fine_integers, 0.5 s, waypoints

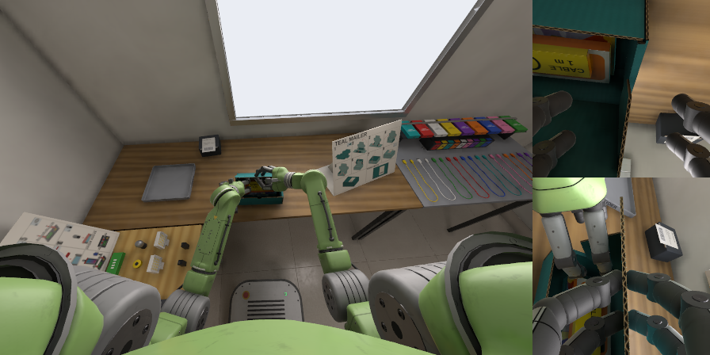R 538 13 218, 47 70 -53, 75 -1 66, 0, tips 19 -3 146, 18 9 146, -18 10 145, -18 -3 144. L 548 123 144, 68 0 -73, -7 100 -6, 80, tips 18 48 147, 18 -48 147, -18 -47 147, -18 48 147. Base. Camera 105 -2 835, 57 -1 -82, -2 -100 0
53820,1285,21784,-16106,-21825,-14942,0,1890,-306,14554,1842,922,14557,-1842,979,14499,-1842,-270,14419,54752,12337,14371,-1137,23897,-395,8012,1849,4826,14711,1842,-4786,14703,-1842,-4743,14715,-1842,4782,14704,0,0,0

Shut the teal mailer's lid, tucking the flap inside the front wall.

53735,1229,21819,-16132,-21859,-14935,0,1885,2155,12882,1842,-2774,12070,-1842,-2414,12328,-1842,2761,12248,51484,18563,17249,-1131,23905,-389,8052,1848,4784,14677,1842,-4753,14700,-1842,-4693,14699,-1842,4786,14709,97,37,0
